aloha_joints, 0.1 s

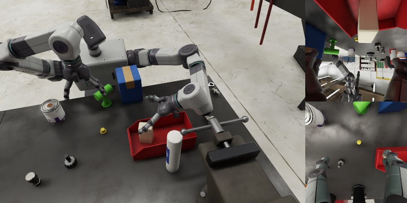R joints 159 19 -92 86 135 -106 -18, 551 -33 1150, 0 0 -100, 0 100 0, 126, tips 0 -75 146, 12 74 147, -12 74 147. L joints -40 133 62 70 -15 94 -2, 639 189 1063, -31 -76 -58, 92 -38 0, 126, tips 0 92 134, 12 -91 136, -12 -89 137. Torso joints 86. Camera 1171 127 1674, -69 13 -71, 22 97 -3
[-0.692, 2.320, 1.079, 1.221, -0.264, 1.642, -0.030, 1.00, 0.000, 0.092, 0.134, 0.012, -0.091, 0.136, -0.012, -0.089, 0.137, 2.778, 0.339, -1.614, 1.493, 2.357, -1.847, -0.320, 1.00, 0.000, -0.075, 0.146, 0.012, 0.074, 0.147, -0.012, 0.074, 0.147, 0.086]

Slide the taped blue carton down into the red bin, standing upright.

[-0.635, 2.315, 1.105, 1.308, -0.356, 1.727, -0.056, 1.00, 0.000, 0.083, 0.141, 0.012, -0.085, 0.140, -0.012, -0.084, 0.141, 2.776, 0.340, -1.615, 1.496, 2.356, -1.844, -0.320, 1.00, 0.000, -0.075, 0.146, 0.012, 0.074, 0.147, -0.012, 0.074, 0.147, 0.087]
